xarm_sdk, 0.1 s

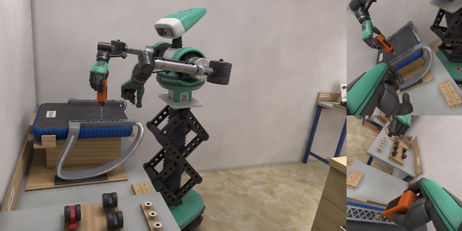R 463 151 439, 3 1 -100, 30 95 2, 36, tips 22 17 125, 19 67 126, 3 67 125, -13 60 122, -27 63 110. L 367 447 436, 1 0 -100, -16 99 -1, 13, tips 17 -27 106, 17 -66 107, 6 -43 74, -10 -41 65, -21 -39 59. Base. Camera 622 1466 739, -37 -88 -30, -93 36 10
right.set_servo_cartesian([463.0, 150.6, 439.1, 178.7, 1.6, 162.3])
right.set_gripper_position(317)
right.move_thumb(21.5, 16.7, 124.7)
right.move_index(19.5, 67.4, 125.9)
right.move_middle(3.2, 67.5, 125.3)
right.move_ring(-12.7, 60.0, 121.6)
right.move_little(-27.1, 63.2, 109.6)
left.set_servo_cartesian([366.6, 446.5, 435.9, -179.7, 0.2, -170.8])
left.set_gripper_position(113)
left.move_thumb(17.2, -27.0, 106.1)
left.move_index(17.3, -66.3, 107.5)
left.move_middle(5.9, -43.1, 73.8)
left.move_ring(-9.8, -40.7, 65.5)
left.move_little(-21.1, -39.2, 59.3)
base.move(0.0, 0.0, 0.0)

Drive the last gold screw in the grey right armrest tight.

right.set_servo_cartesian([461.1, 151.0, 444.2, 178.8, 1.7, 169.0])
right.set_gripper_position(179)
right.move_thumb(28.6, 52.2, 113.7)
right.move_index(19.4, 48.1, 119.5)
right.move_middle(4.0, 56.0, 120.5)
right.move_ring(-12.6, 58.7, 121.3)
right.move_little(-27.2, 63.5, 109.6)
left.set_servo_cartesian([365.3, 446.1, 436.4, -179.7, 0.3, -170.8])
left.move_thumb(17.1, -27.1, 106.1)
left.move_index(17.3, -66.2, 107.4)
left.move_middle(5.8, -43.2, 74.0)
left.move_little(-21.4, -39.3, 58.8)
